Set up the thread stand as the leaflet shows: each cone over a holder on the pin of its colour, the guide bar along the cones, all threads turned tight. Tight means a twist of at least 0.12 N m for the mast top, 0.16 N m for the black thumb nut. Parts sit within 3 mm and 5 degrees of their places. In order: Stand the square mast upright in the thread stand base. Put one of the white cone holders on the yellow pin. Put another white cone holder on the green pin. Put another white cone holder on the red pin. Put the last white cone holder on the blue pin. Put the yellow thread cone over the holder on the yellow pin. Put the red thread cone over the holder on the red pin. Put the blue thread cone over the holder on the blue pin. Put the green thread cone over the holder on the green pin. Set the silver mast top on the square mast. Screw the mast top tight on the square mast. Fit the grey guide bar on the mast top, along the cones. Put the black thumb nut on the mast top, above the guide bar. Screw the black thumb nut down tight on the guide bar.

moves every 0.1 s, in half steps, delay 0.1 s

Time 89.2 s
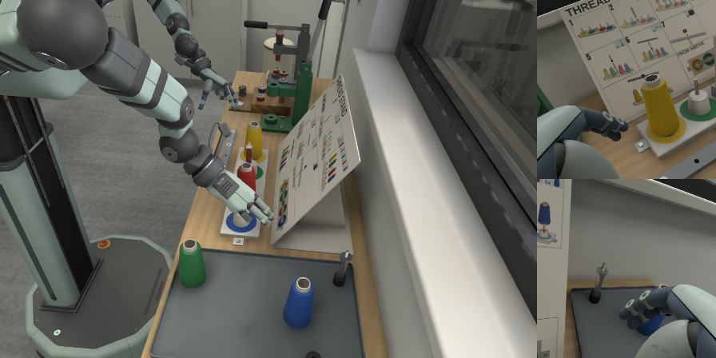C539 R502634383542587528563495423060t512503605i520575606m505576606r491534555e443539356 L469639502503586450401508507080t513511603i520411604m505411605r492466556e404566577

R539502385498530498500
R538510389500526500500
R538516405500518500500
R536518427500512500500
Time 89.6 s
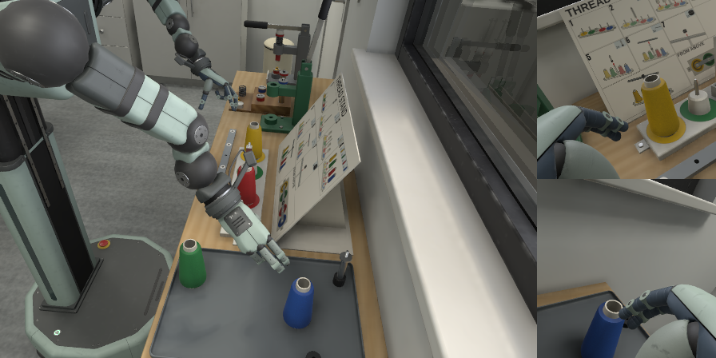C539 R510635357547586517543494410060t512503605i520575606m505576606r491534555e439543350 L469639502503586450401508507080t513511603i520411604m505411605r492466556e404565577

R525520457498508500500
R516516480
R506508496500502498500
R500502500
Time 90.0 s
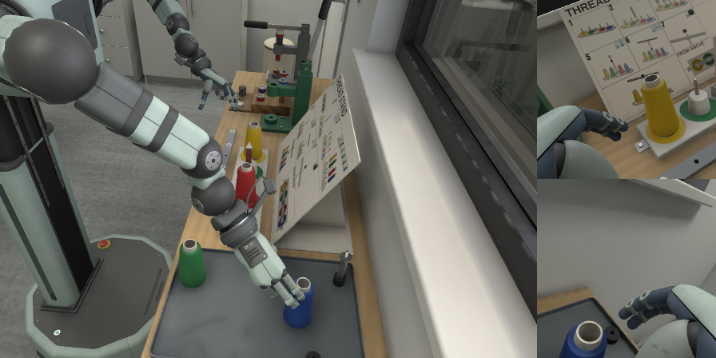C539 R517639346548587513537493408060t512503605i520575606m505576606r491534555e441547351 L469639501503586450401508507080t513511603i520411604m505411605r492466556e404565577

hold
hold
R504512500
R512526502
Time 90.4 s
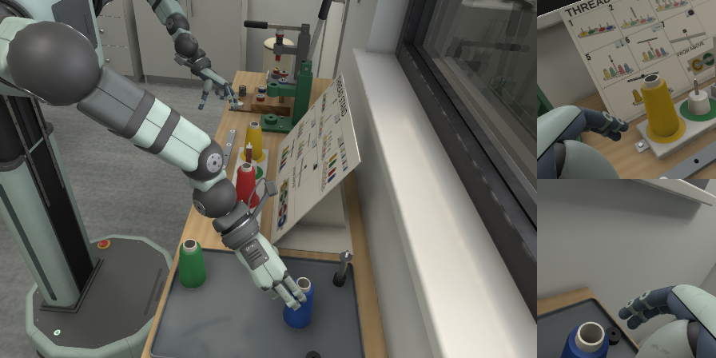C539 R517639346549586513537493407060t512503605i520575606m505576606r491534555e441548351 L469639501503586450401508507080t513511603i520411604m505411605r492466556e404566577

R520538506
R524544509m500499500
R518538506t500504500i500497500m500495500
R512522502t500507500i500493500m500492500
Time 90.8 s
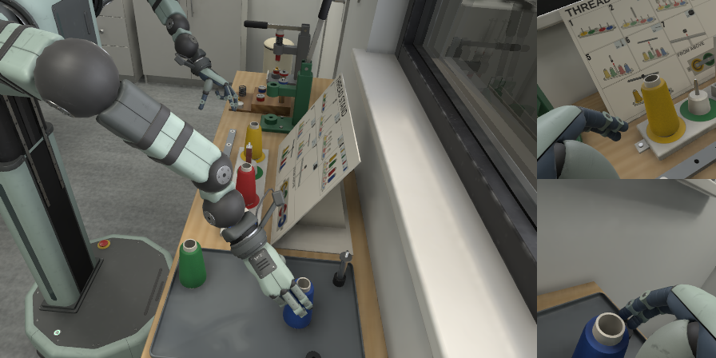C539 R521647347549586513537493407060t512503605i520575606m505576606r491534555e446554355 L469639502503586450401508507080t513511603i520411604m505411605r492466556e404565577

R504508502t500510500i500490500m500489500
R498502500t500510500i500490500m500489500
Rt500510500i500494500m500494500
Rt500498499i500496499m500499499
